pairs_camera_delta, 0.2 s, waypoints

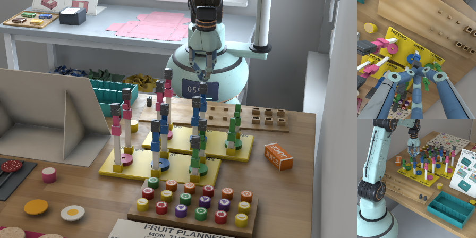R 76 -130 1655, -2 89 46, 97 12 -20, 0, tips 0 -5 146, 6 5 146, -6 5 146. Base. Camera 862, 1 -89 -46

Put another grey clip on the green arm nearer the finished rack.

position x=-1 y=-1 z=+1 grip=+1 thumb thumb_x=+0 thumb_y=+12 thumb_z=-6 index index_x=-13 index_y=-9 index_z=-9 middle middle_x=+13 middle_y=-9 middle_z=-9 | base forward=+0 left=+0 turn_left=+0.0
